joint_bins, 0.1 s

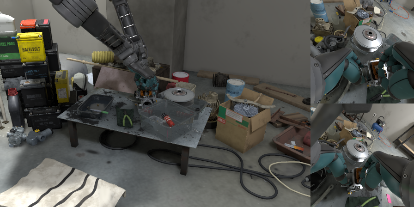R joints 45 0 -104 58 13 -69 114, 475 26 97, 1 0 -100, 93 -37 1, 0, tips 17 40 106, 19 54 108, 7 45 63, -10 43 56. L joints 57 16 -135 52 51 9 119, 478 65 60, -28 -70 -66, -89 -8 45, 17, tips 15 -24 124, 15 -67 125, 7 -45 63, -10 -43 56. Torso joints 10. Base. Camera 459 -1126 639, 4 89 -46, 100 -4 2

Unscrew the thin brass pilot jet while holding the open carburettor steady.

133 138 120 140 122 147 112 0 128 128 128 128 128 128 128 128 128 128 128 128 128 128 128 128 128 128 128 7 128 128 128 128 128 128 128 128 128 128 128 128 128 128 128 128
